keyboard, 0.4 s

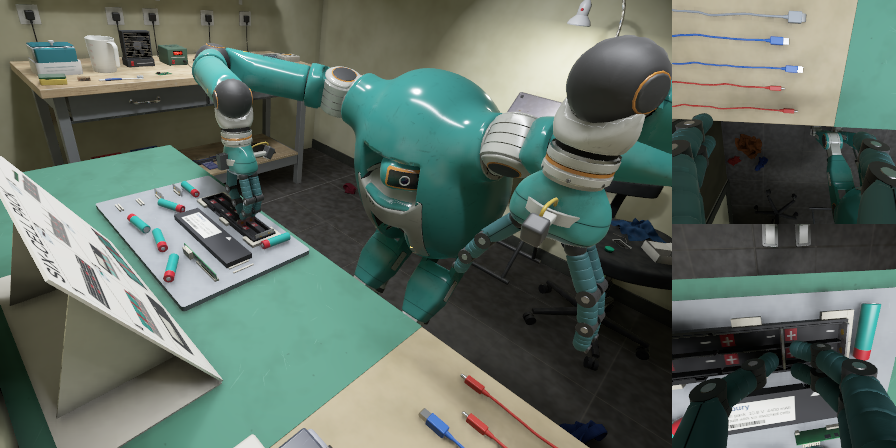R -155 453 759, 9 99 -9, 68 -13 -72, 10, tips 0 -14 146, 12 14 146, -12 14 146. L 240 287 347, 0 100 0, -69 0 72, 126, tips 0 75 145, 12 -74 147, -12 -74 147. Base. Camera 1324, 5 52 85, 99 -10 0

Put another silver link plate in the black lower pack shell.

R> a7 r5 w2 q3 z3 thumb 0 -1 0
